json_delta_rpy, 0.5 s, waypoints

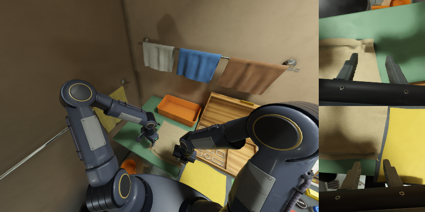R 287 -47 74, -5 2 -100, -8 -100 -1, 41. L 353 167 67, -5 2 -100, 46 89 0, 51. Base. Head 15 45. Camera 51 22 736, 68 18 -71, 26 -97 0

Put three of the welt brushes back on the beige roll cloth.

{"right": {"position": {"x": 14.3, "y": -56.8, "z": 41.1}, "rotation": {"roll": -0.7, "pitch": -2.7, "yaw": 29.3}, "grip": 0.34}, "left": {"position": {"x": 94.9, "y": 37.1, "z": 16.7}, "rotation": {"roll": -1.2, "pitch": -2.4, "yaw": -33.5}, "grip": 0.50}, "base": {"forward": -0.2, "left": 0.1, "turn_left": 0.0}, "head": {"pan": 0.2, "tilt": 0.0}}
